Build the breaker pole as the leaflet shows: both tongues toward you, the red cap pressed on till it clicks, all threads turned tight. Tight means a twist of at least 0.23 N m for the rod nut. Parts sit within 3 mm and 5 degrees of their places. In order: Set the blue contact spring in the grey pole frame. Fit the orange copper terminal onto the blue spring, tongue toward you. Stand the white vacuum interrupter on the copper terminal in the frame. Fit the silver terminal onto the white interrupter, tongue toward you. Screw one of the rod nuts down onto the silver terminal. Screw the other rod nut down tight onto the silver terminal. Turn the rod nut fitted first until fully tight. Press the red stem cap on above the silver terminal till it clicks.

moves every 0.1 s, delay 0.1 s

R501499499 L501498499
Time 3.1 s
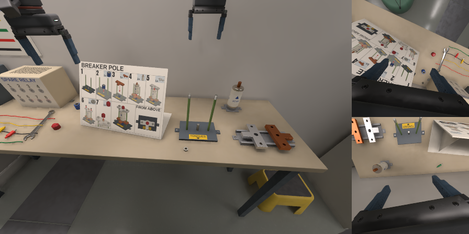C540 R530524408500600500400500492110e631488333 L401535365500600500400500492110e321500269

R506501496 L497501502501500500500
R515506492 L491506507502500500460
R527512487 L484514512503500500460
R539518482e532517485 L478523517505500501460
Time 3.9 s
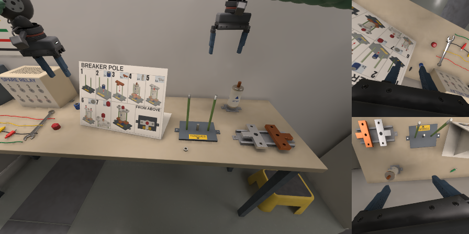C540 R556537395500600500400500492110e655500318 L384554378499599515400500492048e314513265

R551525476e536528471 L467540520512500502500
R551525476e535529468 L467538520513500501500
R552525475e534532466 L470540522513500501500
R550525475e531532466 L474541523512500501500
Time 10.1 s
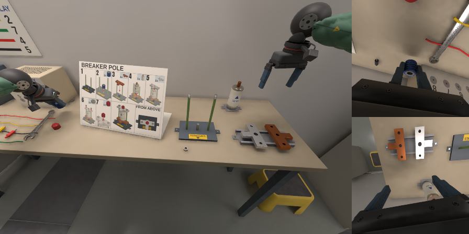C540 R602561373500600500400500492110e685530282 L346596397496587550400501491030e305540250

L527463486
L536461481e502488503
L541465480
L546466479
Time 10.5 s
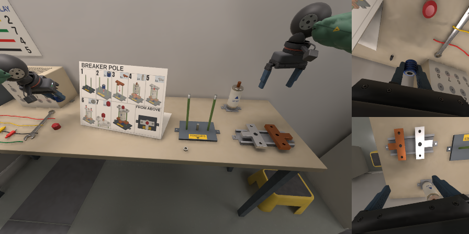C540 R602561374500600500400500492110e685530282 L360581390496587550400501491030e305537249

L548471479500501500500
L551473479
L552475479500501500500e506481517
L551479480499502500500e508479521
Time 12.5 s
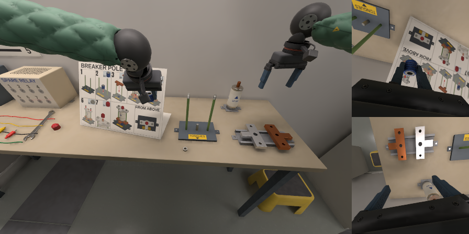C540 R601561373500600500400500492110e685530282 L481565359501587549400499503030e359487316

L556503483e557487536
L556505483501502499500e559490533
L555508485e560494531
L551516489500502500500e559502531
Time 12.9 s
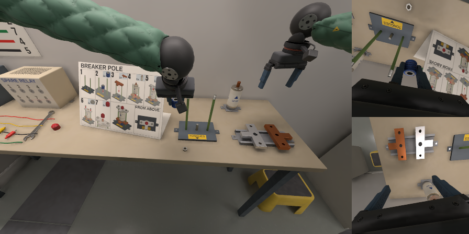C540 R601561373500600500400500492110e684530282 L505568353502587550400500505030e385481330

L547526495e557510532
L537537506500501499500e548520531
L525543514500501499500e535528528
L514540516e523529523
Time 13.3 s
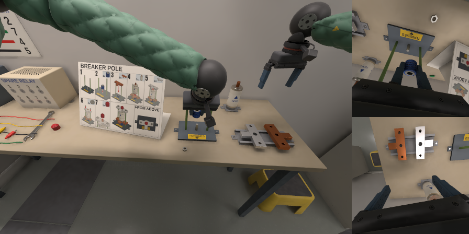C540 R601561373500600500400500492110e684530282 L522584354503587549400499507030e405487342

L506531515e513525517
L501521511e507520512
L499512507e504513507
L499506503
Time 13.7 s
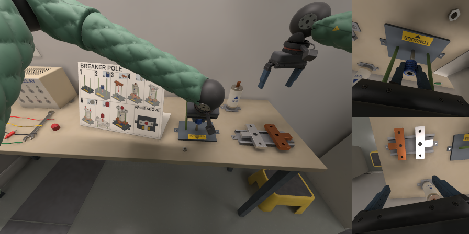C540 R601561373500600500400500492110e684530282 L524595360503587549400500507030e409494346

L499502501
L499500500
hold
hold
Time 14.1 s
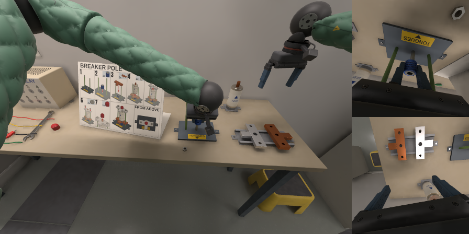C540 R601561373500600500400500492110e684530282 L524596360503587549400500507030e409495347

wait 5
L498499498
L498501498501501500500
L498503499
L499504499
L499504499
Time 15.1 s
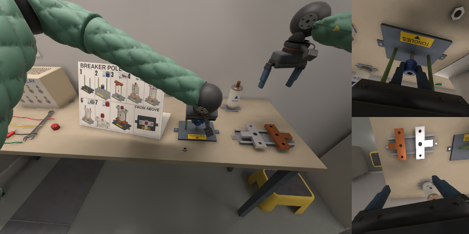C540 R601561373500600500400500492110e684530282 L524597360504586550400500508030e409496347

L499504499
L499504499
L499504499
L499504499
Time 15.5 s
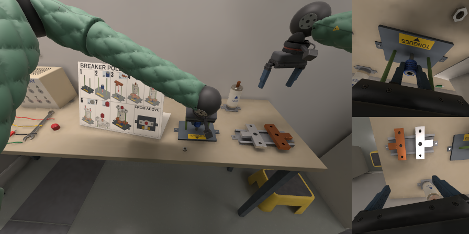C540 R601561373500600500400500492110e684530282 L524599360504586550400500508030e409497348

L499504498
L500504498
L500504499
L499504499
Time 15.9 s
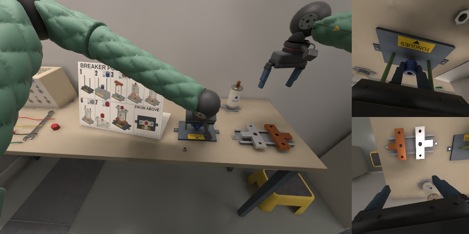C540 R601561373500600500400500492110e684530282 L524602360504586550400500508030e410499349

L499503499
L499503499e504504503
L499504499e504504503
L499504499e504506503
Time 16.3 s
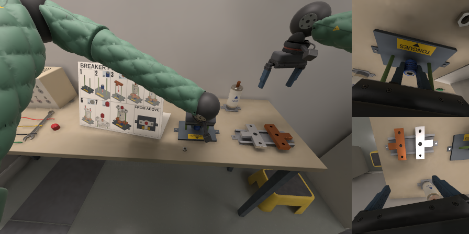C540 R601561373500600500400500492110e684530282 L524605360504586550400500508030e410500349

L499504499e502508504
L499503499e503506503
hold
hold
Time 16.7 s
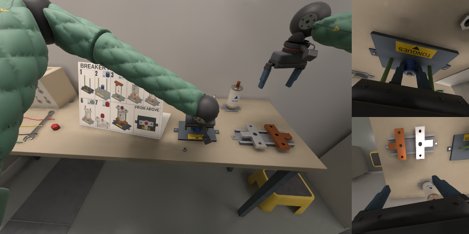C540 R601561373500600500400500492110e684530282 L524606360504586550400500508030e411501350

hold
R504503492499506500500 L499499499500500500512
R509509484499513500460
R514518477498524500460
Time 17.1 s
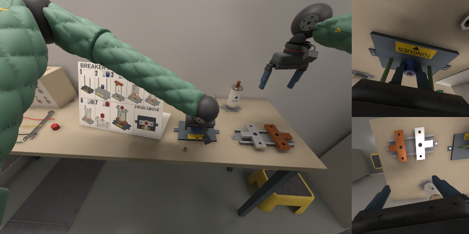C540 R603563370500600499400500501110e686533278 L524606360504587550400500508034e411501350

R515525474496534501460 L500498498
R514529475495541502460 L499490494499501500500
R513528477495544502460 L497481488498502500500
R513525477495544503469 L490471480495506500500
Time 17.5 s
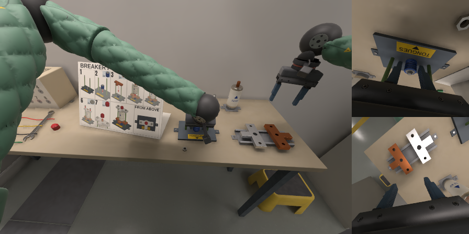C540 R609576360495600493417500556064e690544267 L523603358504587549400500509042e409499349

R513524476496544504500 L481464474492511501500e467483483
R514525475497545504500 L467462476489515502500e449485476
R514526476498544505500e504532458 L457463482487517503500
R511529478498539505500e503535458 L450467490486519504500
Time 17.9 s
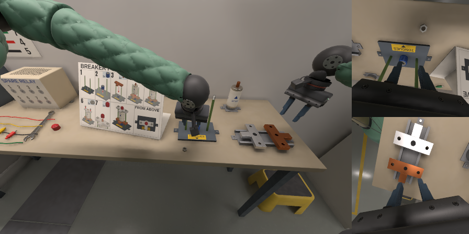C540 R616588350484599496470500595039e693557249 L511588349510594534404500529042e387493338

R509530482499533504500 L448469496486520506500
R505525489499523503500 L445472502486520507500
R501515495500513501500 L443476506486520508500
R498506498500505500500 L443481512488518508500
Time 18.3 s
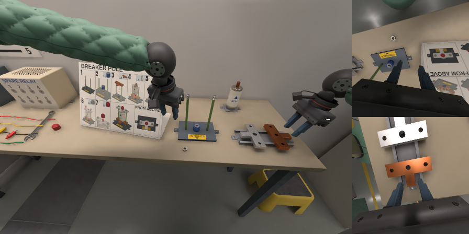C540 R618599345479598501506500600039e693566237 L488576350507599512417500556042e361497325

R499501499 L442484517490515507500e466514478
L443484518493510505500e468511476
L443482518496506504500e468510474
L447480513499503502500e471508473
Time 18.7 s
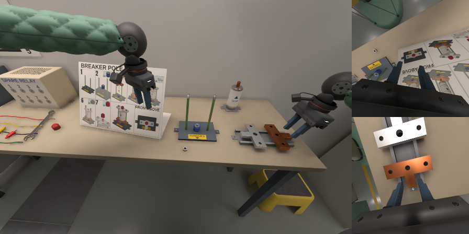C540 R619599345479598501507500600039e693567237 L464569357501600500428501569042e345502313

L451479510e473507472
L461481505
L473486502
L488492501
